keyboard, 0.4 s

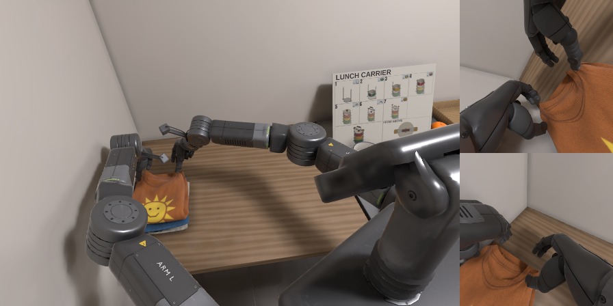R -220 680 655, -37 89 -28, -27 18 95, 47, tips 15 16 124, 24 78 125, 7 78 126, -10 40 66, -21 39 59. L -337 681 624, -29 95 -7, -11 -11 -99, 46, tips 15 -16 125, 24 -78 125, 7 -77 125, -10 -40 66, -21 -40 60. Base. Camera 764, -3 69 72, 100 4 0

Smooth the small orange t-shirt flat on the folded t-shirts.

R> d1 r3 w1 x1 L> r3 w2 i1
